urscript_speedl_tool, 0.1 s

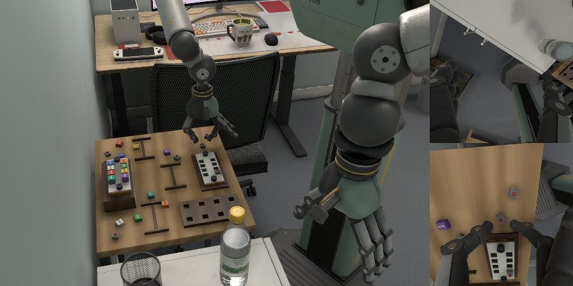R -31 771 1051, 0 100 0, 97 0 24, 25, tips 0 -22 145, 23 97 134, 0 21 146, -23 97 134. L 200 534 459, 0 100 0, -65 0 76, 126, tips 0 76 145, 23 -74 147, 0 -74 147, -23 -74 147. Camera 1629, 0 60 80, 100 -1 0

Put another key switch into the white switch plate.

speedl(in_tool([-0.001, -0.005, 0.057, 0.00, 0.00, 0.00]), a=5) # right
rq_move(203) # right
set_thumb([0.000, 0.000, 0.000]) # right
set_index([0.000, -0.011, 0.009]) # right
set_middle([0.000, 0.000, 0.000]) # right
set_ring([0.000, 0.000, 0.000]) # right
speedl(in_tool([0.000, 0.000, 0.000, 0.00, 0.00, 0.00]), a=5) # left
rq_move(0) # left
set_thumb([0.000, 0.000, 0.000]) # left
set_index([0.000, 0.000, 0.000]) # left
set_middle([0.000, 0.000, 0.000]) # left
set_ring([0.000, 0.000, 0.000]) # left
